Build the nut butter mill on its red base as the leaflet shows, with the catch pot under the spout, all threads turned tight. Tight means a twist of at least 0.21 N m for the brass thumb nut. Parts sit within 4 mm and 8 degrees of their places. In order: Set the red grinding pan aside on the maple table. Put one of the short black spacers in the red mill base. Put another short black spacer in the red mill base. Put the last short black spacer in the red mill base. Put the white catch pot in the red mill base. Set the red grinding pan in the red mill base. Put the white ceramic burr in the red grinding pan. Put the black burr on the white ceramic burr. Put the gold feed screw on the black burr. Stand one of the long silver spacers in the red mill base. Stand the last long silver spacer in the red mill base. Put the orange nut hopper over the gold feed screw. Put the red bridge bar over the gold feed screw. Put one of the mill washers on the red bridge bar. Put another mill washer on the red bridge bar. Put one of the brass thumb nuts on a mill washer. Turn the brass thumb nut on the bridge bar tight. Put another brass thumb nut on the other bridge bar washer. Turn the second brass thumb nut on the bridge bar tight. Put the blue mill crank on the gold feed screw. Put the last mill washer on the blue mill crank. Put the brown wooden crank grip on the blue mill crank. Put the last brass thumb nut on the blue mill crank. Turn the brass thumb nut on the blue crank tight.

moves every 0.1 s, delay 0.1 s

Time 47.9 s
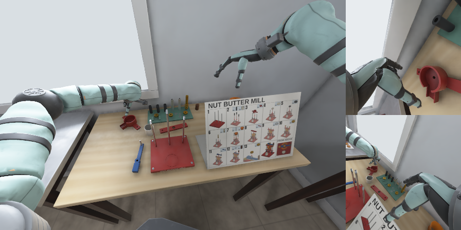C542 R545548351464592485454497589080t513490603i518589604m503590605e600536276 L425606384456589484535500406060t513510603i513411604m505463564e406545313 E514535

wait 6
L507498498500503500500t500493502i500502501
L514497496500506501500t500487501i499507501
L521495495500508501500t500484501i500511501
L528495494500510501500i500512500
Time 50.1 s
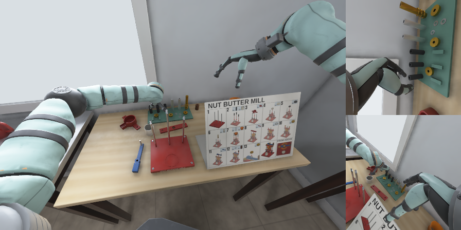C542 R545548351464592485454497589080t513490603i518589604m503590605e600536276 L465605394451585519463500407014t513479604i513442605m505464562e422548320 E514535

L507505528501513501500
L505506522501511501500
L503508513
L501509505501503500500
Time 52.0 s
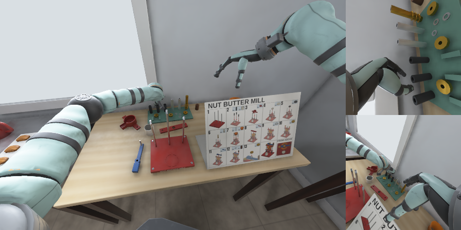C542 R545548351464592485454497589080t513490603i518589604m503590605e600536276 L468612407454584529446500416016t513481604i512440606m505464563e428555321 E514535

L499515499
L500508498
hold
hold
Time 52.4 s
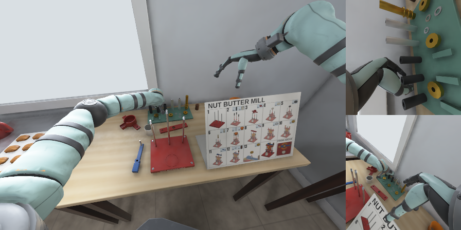C542 R545548351464592485454497589080t513490603i518589604m503590605e600536275 L468619407454584529446500416016t513481604i512440606m505464563e430559321 E514535

hold
Lt500495500i500507499
L500499499
hold
Lt500496500i501504500
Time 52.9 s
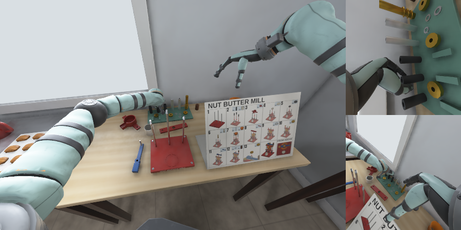C542 R545548351464592485454497589080t513490603i518589604m503590605e600536276 L468619407454584529446500416011t513478604i513445605m505464563e430559321 E514535

Li501504500
Lt500496500
Lt500498499
Lt500493498i500506498m500500498
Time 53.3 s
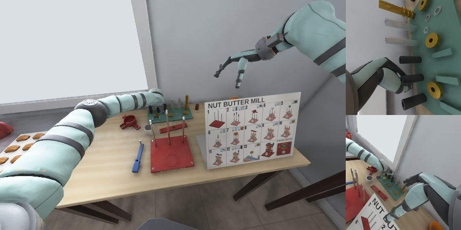C542 R545548351464592485454497589080t513490603i518589604m503590605e600536276 L468619407454584529446500416007t513475605i513448605m505464563e430559321 E514535

Lt501491497i501509497m500500497
hold
L500496498t501490497i502509497m500500497
L500492498i502510497
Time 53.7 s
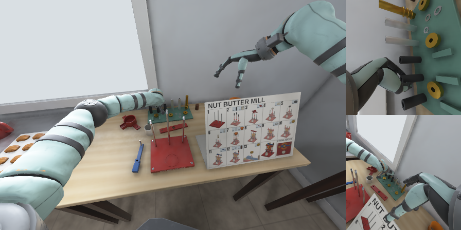C542 R545548351464592485454497589080t513490603i518589604m503590605e600536276 L468619407454584529446500416005t513474604i513449605m505463560e430559321 E514535

L499488498m500500497
L499484498
L500484498t501490497i501511496m500500497e501491501
L500485499t501489497
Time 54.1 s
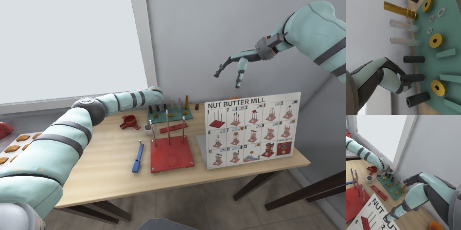C542 R545548351464592485454497589080t513490603i518589604m503590605e600536275 L468615407454584529446500416004t513473604i514449605m505463557e428557321 E514535

L500488499m500500498
Li502511496m500500498
Lt501488497
Li502512496m500499498
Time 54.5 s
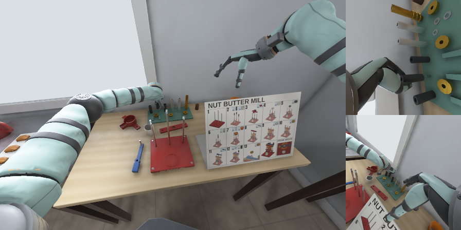C542 R545548351464592485454497589080t513490603i518589604m503590605e600536275 L468611407454584529446500416004t513473604i513450605m505463554e428554321 E514535

Lt501488496
L502495495500501500500t501487496
L505488489500502499500i502513495
L508479482500504499500i502514495
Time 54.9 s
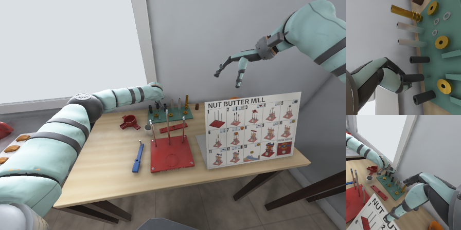C542 R545548351464592485454497589080t513490603i518589604m503590605e600536275 L469610406454584529446500416004t513473604i513450605m505462553e428553321 E514535

L511471476500506499500
L515465471500507499500t501485495i503516494
L517462467500508499500
L519461466500508500500t501484494i503516493
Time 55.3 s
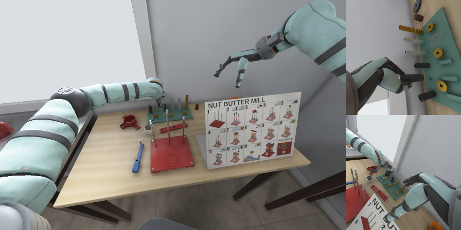C542 R545548351464592485454497589080t513490603i518589604m503590605e600536275 L474599397458584533439501421004t513473604i513450605m505462553e421547319 E514535

R500499499 L519461465499508500500e492476494
L519462464499508499500e496476495
L520463463499508499500
L520464463499508499500
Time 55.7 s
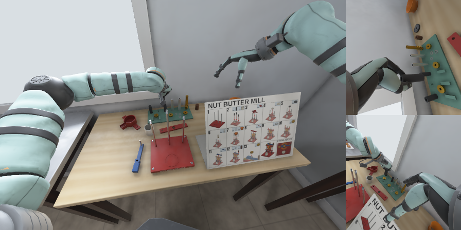C542 R545548351464592485454497589080t513490603i518589604m503590605e600536276 L482583383463585539430502429004t513473604i514450605m505462553e416537316 E514535

L520465463499509499500
L521466461499509499500
L522468459499508499500
L523475458499508499500
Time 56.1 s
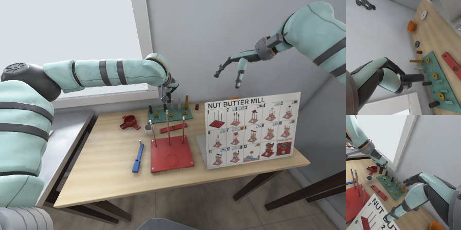C542 R545548351464592485454497589080t513490603i518589604m503590605e600536276 L491569367470585543421503439004t513472604i514450605m505462553e414528314 E514535

L525485455500509500500
L524496456500509500500
L522504461499508499500
L516510471499505499500
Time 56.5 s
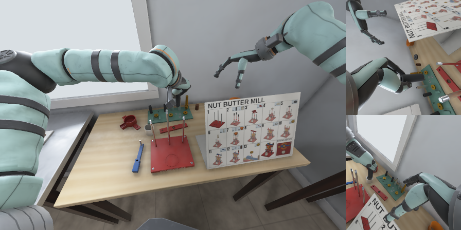C542 R545548352464592485454497589080t513490603i518589604m503590605e600537276 L501563348476585546414503449004t513472604i514450605m505462553e418523313 E514535

L508513485
L502511494499501500500
L500505497
hold
